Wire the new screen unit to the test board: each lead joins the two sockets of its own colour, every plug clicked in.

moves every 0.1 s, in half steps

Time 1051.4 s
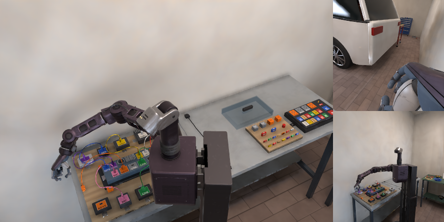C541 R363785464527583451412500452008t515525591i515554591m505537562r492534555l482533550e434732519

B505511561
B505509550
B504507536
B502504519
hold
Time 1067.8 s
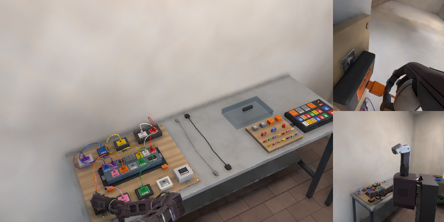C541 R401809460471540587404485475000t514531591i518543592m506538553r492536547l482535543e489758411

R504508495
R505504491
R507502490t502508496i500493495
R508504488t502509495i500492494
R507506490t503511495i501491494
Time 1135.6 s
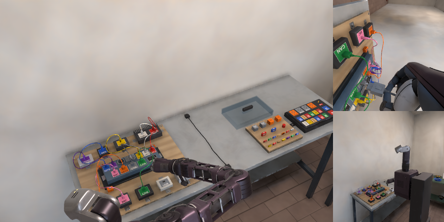C541 R473784483472556578404486476000t514531590i516544591m505538553r492535548l482534543e548730413

R531574535528480498500
R518582523519488500500
R506576508
R498550499
R497522497
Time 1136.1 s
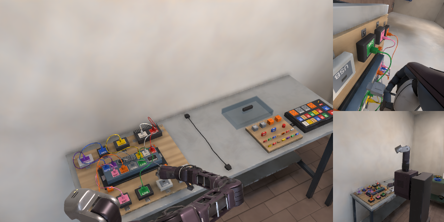C541 R477800487466547581406489467000t514531590i516544591m505538553r492535548l482534543e543744413

hold
hold
R498500499
hold
hold
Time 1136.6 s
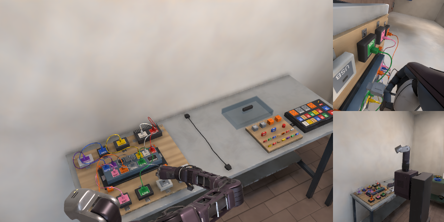C541 R477800487466547581406489468000t514531590i516544591m505538553r492535548l482534543e543744413

R498500499500498500500
hold
R498506499500500500500
R498524499500504500500
R498540499500506500500
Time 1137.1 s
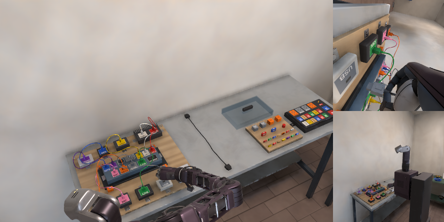C541 R477802487467547582406489468000t514531590i516544591m505538553r492535548l482534543e542745413

R496550499500506500500
R498546499500506500500
R498530499
hold
hold
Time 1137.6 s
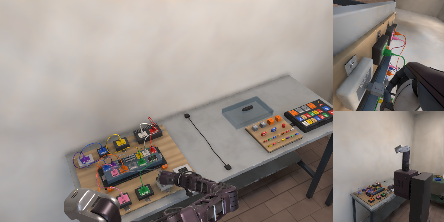C541 R477810487469547583405488471000t514531590i516544591m505538553r492535548l482534543e539751413

hold
R498504499500498500500
R497510501500496500500
R497514501500496500500
R498514499
hold
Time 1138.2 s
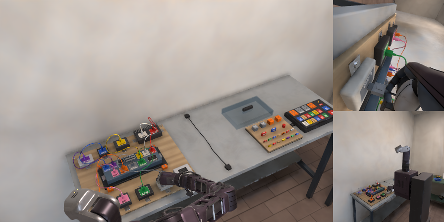C541 R476811487467547582406488469000t513531589i516544591m505538553r492535548l482534543e538752413

hold
hold
R498502499
R499496497
R499490497
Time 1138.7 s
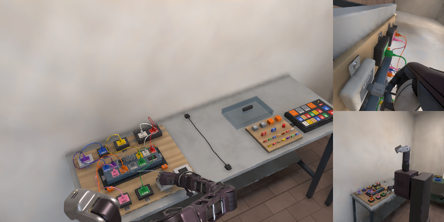C541 R476811487467548582406488469000t514531590i516544591m505538553r492535548l482534543e538752413

R499486497
R497488497
hold
hold
R498500499
hold
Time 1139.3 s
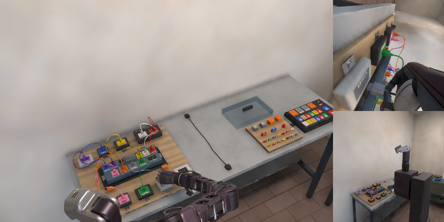C541 R476809487468547582406488469000t514531590i516544591m505538553r492535548l482534543e539751413

R498502499499498502500
R499504502499492504500
R499504502501492504500
hold
R499502497499498502500
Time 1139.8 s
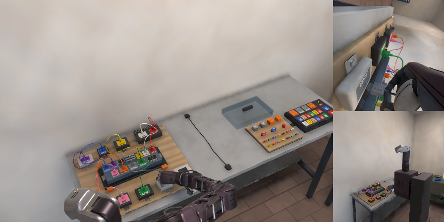C541 R476810487463546580407486466000t514531590i516544591m505538553r492535548l482534543e538751414

hold
hold
R500502500502502501500
R503504499
R503508497502502501500
